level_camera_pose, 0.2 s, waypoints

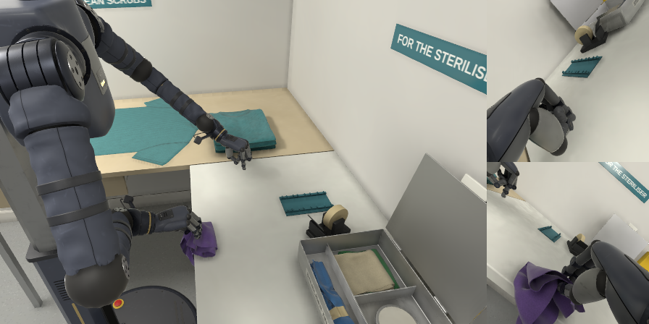R -152 693 679, 49 85 19, 79 -52 31, 1, tips 15 34 125, 22 51 126, 4 50 126, -13 47 122, -28 49 109. L -8 704 1014, 31 94 -15, -85 34 40, 0, tips 21 -45 81, 17 -48 125, 6 -44 74, -10 -40 67, -22 -39 60. Base. Camera 1611, -1 56 83, 100 1 0
R462673420549585519579448531001t500500500i500500500m500500500r500500500l500500500 L498676503531594485415534540000t500500500i500500500m500500500r500500500l500500500 B500500500

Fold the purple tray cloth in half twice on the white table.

R460675420550585519579447530000t501513496i499492497m501496498 L498676504m500500501
